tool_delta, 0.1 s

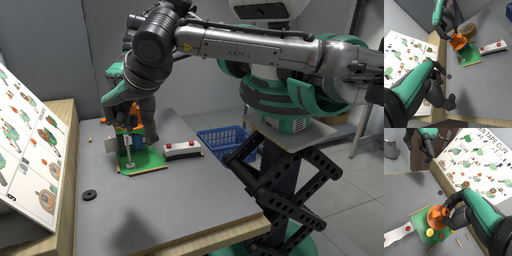R -170 235 650, 11 99 -7, -59 1 -81, 19, tips 15 28 124, 24 63 125, 6 63 125, -10 43 56, -22 42 51. L -105 228 435, -1 100 0, 67 1 -74, 37, tips 15 -11 113, 15 -83 114, 7 -44 74, -10 -40 66, -21 -39 60. Base. Camera 440, 0 43 90, 100 1 0

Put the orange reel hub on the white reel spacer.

R513532508497500513485t503520494i498490497m500491496r500499500l501500500 L500500500500500500499t499500500i500500500m500500500r500500500l501500500 B500500500
